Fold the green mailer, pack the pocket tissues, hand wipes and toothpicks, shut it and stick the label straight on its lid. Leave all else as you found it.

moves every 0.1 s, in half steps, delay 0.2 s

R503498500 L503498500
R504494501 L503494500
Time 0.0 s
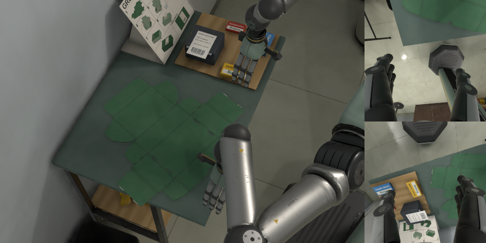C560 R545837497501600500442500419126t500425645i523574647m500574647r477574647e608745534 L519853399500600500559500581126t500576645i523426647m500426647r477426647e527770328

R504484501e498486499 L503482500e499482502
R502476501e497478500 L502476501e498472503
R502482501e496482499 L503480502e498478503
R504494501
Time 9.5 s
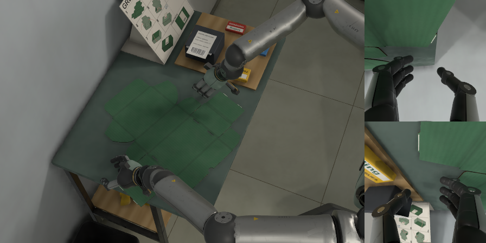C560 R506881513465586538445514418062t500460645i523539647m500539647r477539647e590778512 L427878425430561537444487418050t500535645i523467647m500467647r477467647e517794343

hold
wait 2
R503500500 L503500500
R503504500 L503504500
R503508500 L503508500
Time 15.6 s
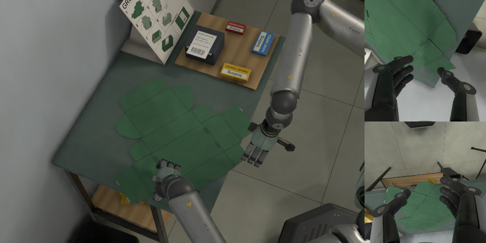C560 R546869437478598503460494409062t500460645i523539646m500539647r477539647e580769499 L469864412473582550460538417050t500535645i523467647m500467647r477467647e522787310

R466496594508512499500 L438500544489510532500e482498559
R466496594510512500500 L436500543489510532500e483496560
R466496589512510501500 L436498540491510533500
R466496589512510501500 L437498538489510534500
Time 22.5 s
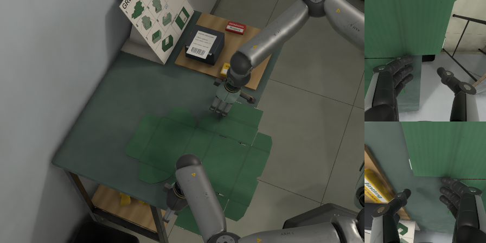C560 R521884495481596522460513409062t500460645i523540646m500539647r477539647e590776511 L476883394470595498460485409050t500535645i523467647m500467647r477467647e517789330

R492476504i500501501 L490468503500500500500e497474510
R483450500 L481440509503500500500i500499500e499454512
R493452462496500502500i500499500 L481444516513500499500i500500499e502470491
R514472421489500502500i500498499 L488470516524500498500i500501499
R522478397486500502500i500498499e493488490 L489478519531500498500i500501500
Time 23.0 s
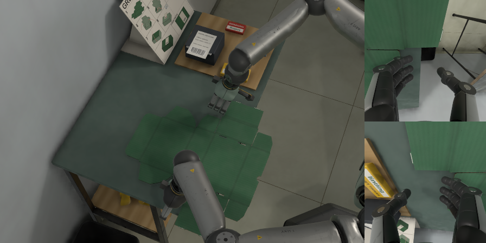C560 R519879495482596522460513409062t500460645i523542647m500539647r477539647e589773510 L473877395471596499460486409050t500535645i523466647m500467647r477467647e517784330

R523480395485500504500 L487480518533500499500
R522482397485500504500 L489480519533500499500
R524484401484500501500 L489480519530502500500
R528486401487500501500 L487482521530502500500
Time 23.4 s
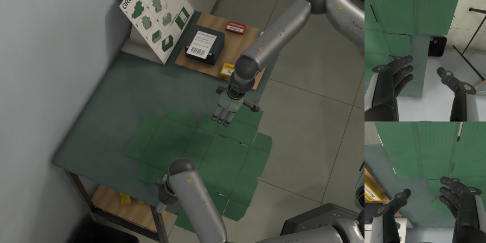C560 R523873475480597513460504408062t500460645i523539646m500539647r477539647e589770509 L470871400472594518460505408050t500535645i523467647m500467647r477467647e519784320

R535488402489500502500e477496473 L489482519531500498500
R546492404 L487482518531500498500
R552496409 L489482514528500499500
R556500410 L494488511520500500500
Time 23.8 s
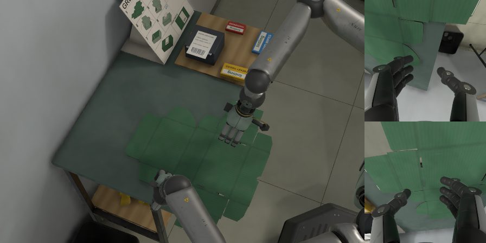C560 R529871453479598504460495408062t500460645i523539646m500539647r477539647e585770505 L467867404473588539460526412050t500535645i523467647m500467647r477467647e521788311

R556500417
R535498449
hold
hold
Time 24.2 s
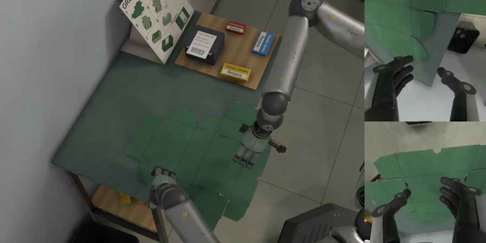C560 R540870434478598503460494408062t500460645i523539646m500539647r477539647e578770495 L465865407473582551460539417050t500535645i523467647m500467647r477467647e523790307

R503500502
hold
hold
hold
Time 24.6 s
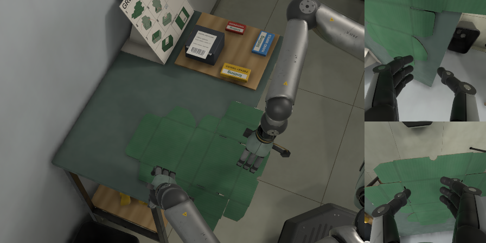C560 R542870432479598503460494408062t500460645i523539646m500539647r477539647e577770494 L465865407473582551460539417050t500535645i523467647m500467647r477467647e523790307

hold
hold
R516534489e488520486 L498502506514500495500t500504500i500496500m500496500r500496500
R525566476e478544476 L496504509527502490500t500507500i500493500m500493500r500493500
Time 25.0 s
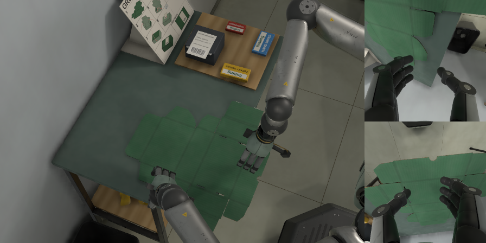C560 R542870432479598503460494408062t500460645i523539646m500539647r477539647e577770494 L465865407473582551460539417050t500535645i523467647m500467647r477467647e523790306

R522566477500498500500e479548477 L492508507534502488500t500510500i500490500m500490500r500490500
R513550485e488536486 L491506508534502488500t500510500i500491500m500491500r500491500
R509540494 L493506510534502488500
R504530501 L494506508536502489500
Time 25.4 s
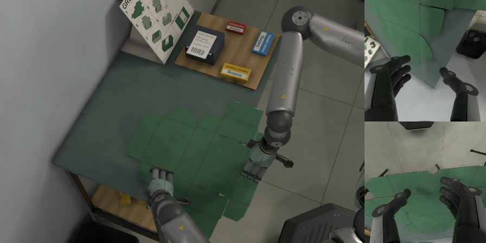C560 R546882428479598503461494408062t500460645i523539646m500539647r477539647e574777490 L464866408479572566463557426064t500541645i523460647m500460647r477460647e525795303

R503526502 L492504507536502489500
R502524501t500499500 L492506504534500488500
R503516500 L489508504534500488500e504538511
L490514503533502489500
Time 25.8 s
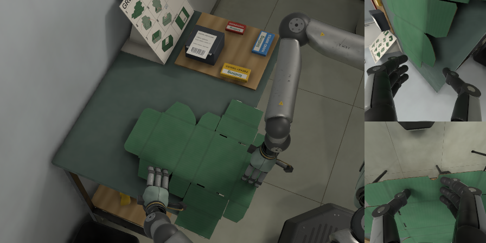C560 R546889428479598503461494408062t500460645i523539646m500539647r477539647e573782489 L461867410486554583468577444073t500546645i523456647m500456647r477456647e527802301

L495526506534502491500
L502540514533504489500
L515528541523514492500
L529508569512524497500
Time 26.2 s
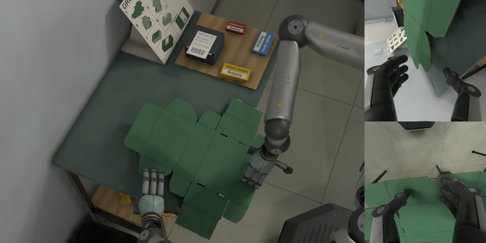C560 R546890427479598503461494408062t500459645i523539646m500539647r477539647e572783489 L460872411491533594475590466073t500547645i523455647m500455647r477455647e529812303

Rt500500501 L537498585507528500500
R502496504t500498501i500502500m500502500r500502500 L533496579506526502500
R498478503t500497501 L522496548504516501500
R496460502 L510496517
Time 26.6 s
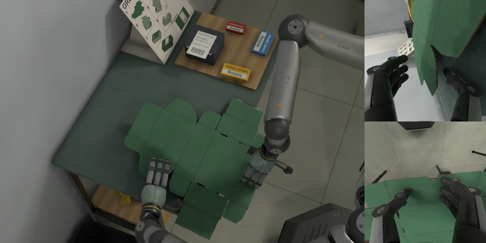C560 R546890427479598503461494408062t500459645i523539646m500539647r477539647e572783489 L465874426509524597472594479073t500547645i523455647m500455647r477455647e526819318

R496454502t500498500
R493454500500498503500t500498499i500502500m500502500r500502500
R488464496498492513500t500495499i500505500m500506500r500506500
R482476491492484524500t500492499i500508500m500509500r500509500
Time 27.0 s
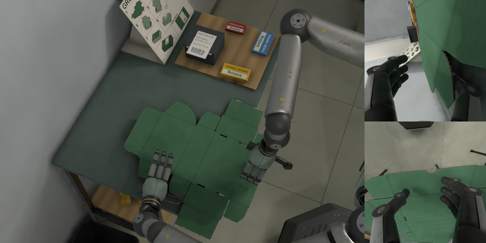C560 R545882428478598503461494408066t500457646i523541646m500541647r477541647e573779490 L467874430513522597471594482074t500547645i523455647m500455647r477455647e524820324

R481482489491480528500t500492500i500508500m500508500r500508500
R482482487492478531500e521502533
R483482485492478531500t500497500 Lt500500501
R485482487492480531500
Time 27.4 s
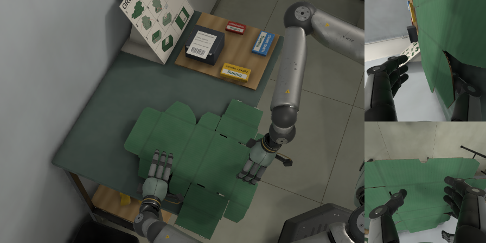C560 R540877426462592494474484405081t500450645i523549646m500549647r477549647e576777494 L467874430513522597471594482074t500547645i523455647m500455647r477455647e524820324

R484488491492480531500m500501500r500501500
R482494494492478531500 Lt500499500
R481500499490478530500
R480504500492480531500e556554562
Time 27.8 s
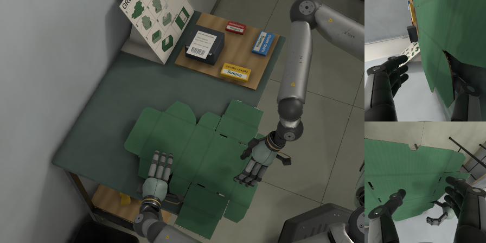C560 R535874422444581482494474404084t500448645i523550646m500550647r477550647e581780503 L467874430513522597471594482074t500547645i523455647m500455647r477455647e524820324

R479506502492480531500e556554552
R476508502492478531500
R476514502490478530500e552568534
R478520503491480528500e549578524
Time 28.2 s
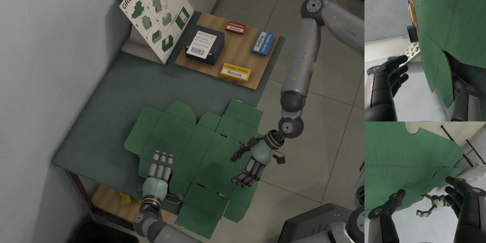C560 R530875422432566468515470406085t500448645i523550646m500550647r477550647e592790514 L467874430513522597471594482073t500547645i523455647m500455647r477455647e524820324

R489534504496488519500
R499544502
R502544497e510548493
R504538498e516548495
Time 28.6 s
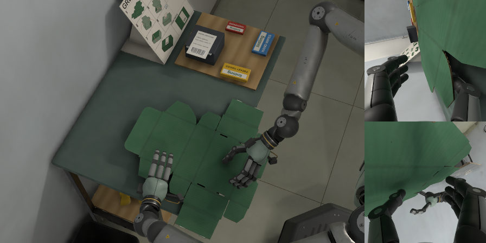C560 R526880422426553458530469410085t500448645i523550646m500550647r477550647e601804519 L467874430513523597471594482073t500546645i523455647m500455647r477455647e524820324

R506534499
Lt500499499
Rt500496501
Rt500495501
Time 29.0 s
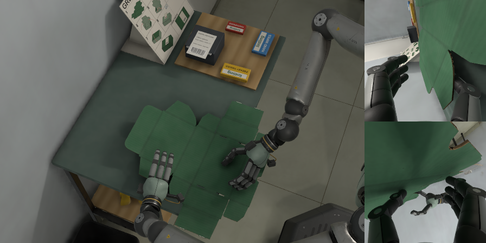C560 R525883423424551459531472409082t500451644i523550646m500550647r477550647e603811519 L468874430513522597471594482074t500548645i523455647m500455647r477455647e524820325

Rt500494501 Lt500498500
Rt500493501 L505492496501504498500t500501500i500497500m500497500r500497500
Rt500492501 L518478493508512499500t500505501i500493500m500493500r500493500
Rt500492501 L530466490515518496500t500506501
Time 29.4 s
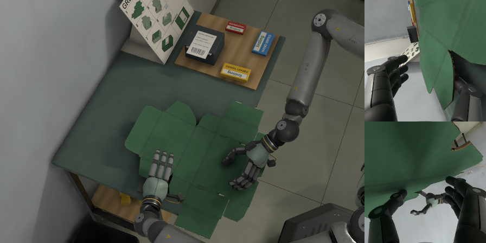C560 R525883423424551460530473409081t500451644i523550646m500550647r477550647e603812518 L468874430514522597471594482075t500548644i523455647m500455647r477455647e524820325

Rt500491501 L537462487516522495500
L535462486516520495500i500499500m500499500r500499500
Rt500491500 L532464487517518497500t500502500i500497500m500497500r500497500
Rt500491500 L531468485516514499500t500505500i500493500m500493500r500493500
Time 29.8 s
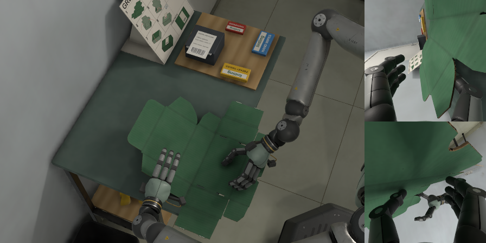C560 R526883422424551460530474408082t500450645i523550646m500550647r477550647e603812518 L474867427527512596471596496089t500556645i523449647m500449647r477449647e524820325

Rt500490500 L527470483516512499500t500506500i500492500m500492500r500492500
L529472481517510500500t500505500
Rt500489500 L527474480516510502500
L524474481512508497500
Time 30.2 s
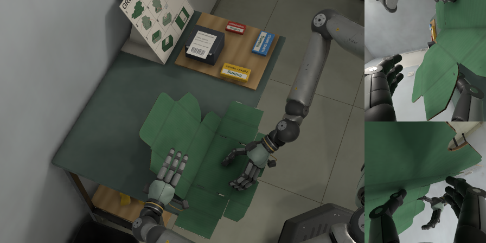C560 R526883422424551460530474408083t500450645i523550646m500550647r477550647e603812518 L480860424536501593471595510102t500563645i523443647m500443647r477443647e525820322

L521476485506510485500t500502500i500497500m500497500r500497500
Rt500489499 L515478486501510476500t500501500i500498500m500498500r500498500
Rt500489499 L513478489494510471500t500503500i500495500m500495500r500495500
L509482492491512468500t500506500i500493500m500493500r500493500
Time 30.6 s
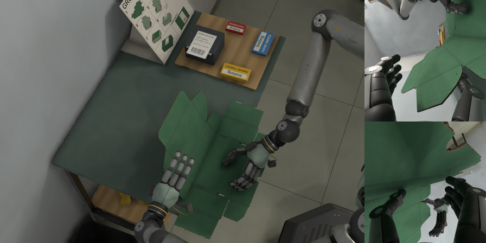C560 R526883422424551460531474409084t500449645i523550646m500550647r477550647e603812518 L485854420542492590478596519109t500567644i523440647m500440647r477440647e526821319

L506486495489514467500m500493500r500493500
Rt500488499 L504492498488514466500t500502501
L503496500487512468500t500499501
L505498504483512473500i500498500m500499500r500499500
